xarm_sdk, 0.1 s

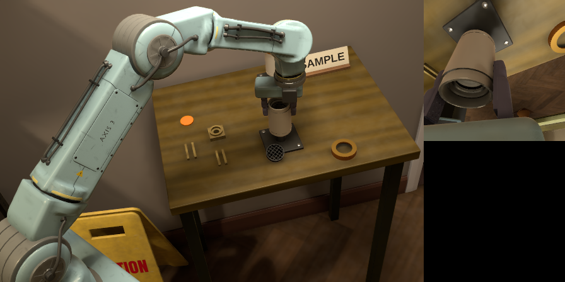R 691 -109 105, 0 0 -100, 53 -85 0, 52. Camera -33 -602 922, 48 51 -71, 63 -77 -13
arm.set_servo_cartesian([690.6, -108.6, 105.1, 180.0, 0.0, 31.9])
arm.set_gripper_position(620)

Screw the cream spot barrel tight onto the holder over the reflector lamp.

arm.set_servo_cartesian([687.1, -112.3, 106.1, 180.0, 0.7, 25.3])
arm.set_gripper_position(509)
